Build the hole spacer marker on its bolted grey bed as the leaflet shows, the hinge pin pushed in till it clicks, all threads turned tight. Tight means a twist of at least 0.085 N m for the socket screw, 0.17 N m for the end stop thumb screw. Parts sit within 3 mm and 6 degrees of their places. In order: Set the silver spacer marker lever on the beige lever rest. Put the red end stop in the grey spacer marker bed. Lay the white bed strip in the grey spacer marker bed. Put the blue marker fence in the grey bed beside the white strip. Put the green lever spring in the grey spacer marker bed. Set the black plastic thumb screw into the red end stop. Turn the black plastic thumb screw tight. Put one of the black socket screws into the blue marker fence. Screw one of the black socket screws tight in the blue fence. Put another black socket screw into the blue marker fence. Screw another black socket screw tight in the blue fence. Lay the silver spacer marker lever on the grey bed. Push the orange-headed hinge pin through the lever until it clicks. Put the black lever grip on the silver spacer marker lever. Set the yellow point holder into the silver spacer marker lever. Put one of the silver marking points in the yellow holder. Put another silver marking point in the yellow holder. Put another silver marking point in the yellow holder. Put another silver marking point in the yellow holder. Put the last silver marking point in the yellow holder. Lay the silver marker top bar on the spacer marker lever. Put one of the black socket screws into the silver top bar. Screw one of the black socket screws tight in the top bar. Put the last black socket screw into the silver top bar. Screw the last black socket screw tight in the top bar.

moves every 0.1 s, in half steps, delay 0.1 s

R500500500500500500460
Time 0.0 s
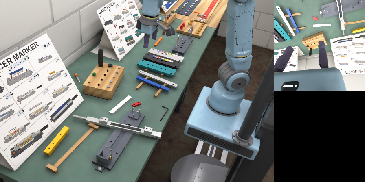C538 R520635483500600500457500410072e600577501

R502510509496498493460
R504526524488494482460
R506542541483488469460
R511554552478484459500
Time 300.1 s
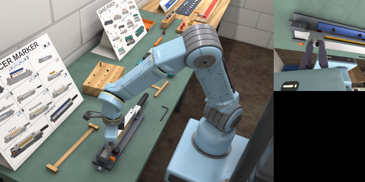C538 R493701422499600500499500600017e550592411

R499498506500482500500
R497500503500450500500
R494500500500418500500
R494500499500400500500
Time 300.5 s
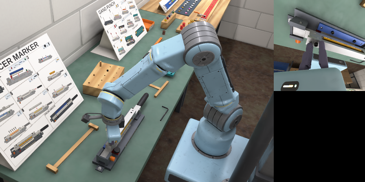C538 R492701423499600500465500594017e549591415

R493500496500390500500
R493500494500386500500
R496498493500386500500
R498500493500388500500
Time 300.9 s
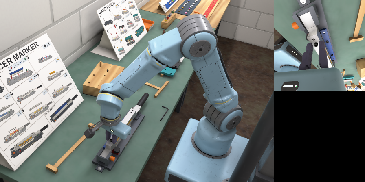C538 R491701422499600500411499545017e548590421

R500500492500388500500
R500500492500388500500
R502500492502388500500
R503500495502388500500
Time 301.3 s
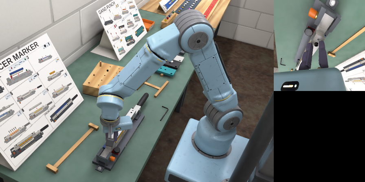C538 R491701421499600500407499463017e546589428

R506500493500386498500
R507500496500386498500
R507500498500386500500
R509500498500386500500
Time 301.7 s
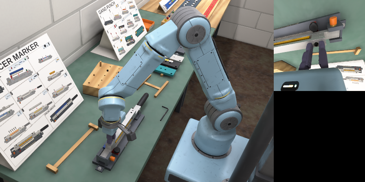C538 R492701419500600500468500405017e545589434

R508500500500386500500e496502538
R508500502500386500500
R507500504500388500500
R505500503500386500500
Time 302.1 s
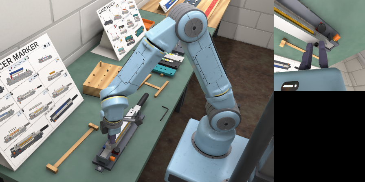C538 R494701420499600500551500414017e545589442

R505500505500388500500
R504500507500388500500
R502500509500386500500
R500500508500386500500
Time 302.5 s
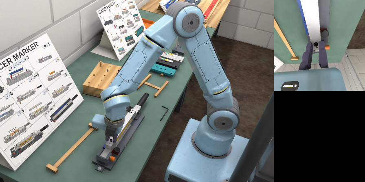C538 R495701421500600500598500483017e543590449

R498500508500386500500
R498500508500388500500
R496500507500388500500
R495502505500388500500
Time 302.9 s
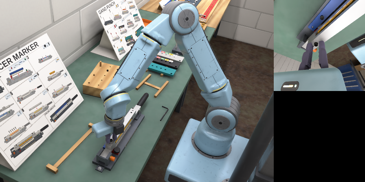C538 R494701423499600500578500563017e542592458

R493502504500390500500
R493500504500390498500
R494500500500398498500
R495500497500410500500
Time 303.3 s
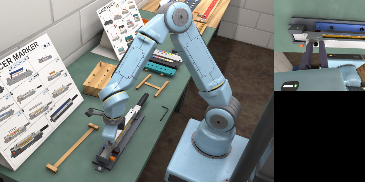C538 R493701424500600500506500600017e539596466

R495500495500428500500
R499500498500464500500
hold
hold
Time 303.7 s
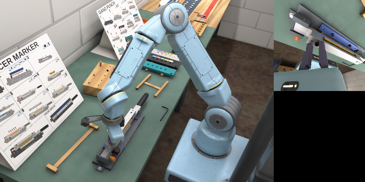C538 R492701423499600500465500594017e537599470

R500500500500500500483
hold
hold
hold
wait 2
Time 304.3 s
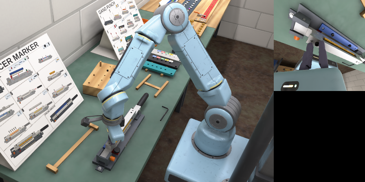C538 R492701423499600500465500594013e537599470

hold
hold
R500500500500502500500
R500500500500528500500
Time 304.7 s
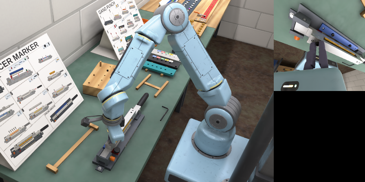C538 R492701423499600500465500594009e537599470

R502500499500562500500
R502500499500584500500
R502500499500600500500
R503500497500606500500
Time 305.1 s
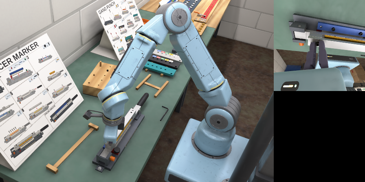C538 R493701423500600500513500599009e538597466

R503500497500610502500
R503500497500610502500
R503500497500610500500
R503500497500612500500
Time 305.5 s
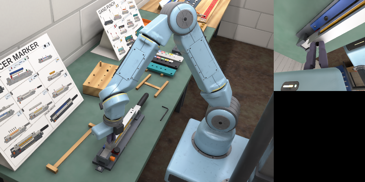C538 R493701422500600500583500556009e541593458

R501500496500614500500
R501500496500616500500
R501500496500614500500
R499500496500618500500
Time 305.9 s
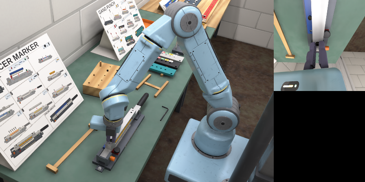C538 R494701421500600500596500474009e543591450

R499500498500616500500
R497500497500618500500
R496500499500616500500
R496500499500614500500
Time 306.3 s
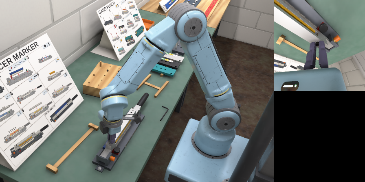C538 R493701420499600500541500409009e544589443

R496500501500618500500
R498500501500618500500
R498500501500616500500
R497500503500618500500
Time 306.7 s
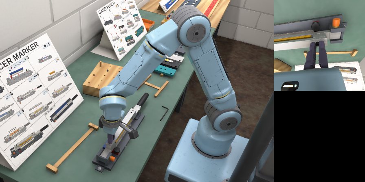C538 R492701420499600500445499416009e546589433

R497500503500614500500
R499500504498614500500
R500500502498618500500
R501500502500616500500e503502474
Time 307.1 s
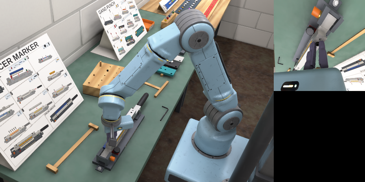C538 R492701421499600500403499478009e547589428

R501500502500616500500
R501500502500616500500
R503500503500616500500
R503500503500616500500
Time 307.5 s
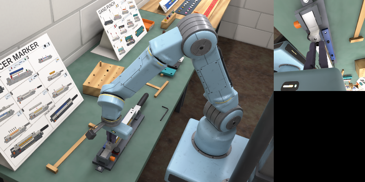C538 R492701422499600501421499561009e548590421

R504500501498616500500
R502500500500610502500
R504500501500598500500
R502500499500570500500
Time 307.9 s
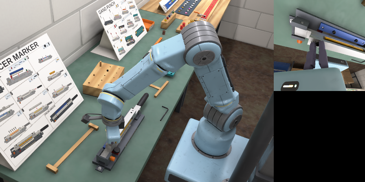C538 R492701422499600500492500600009e549591413

R500500498500536500500
Re503504488
hold
hold
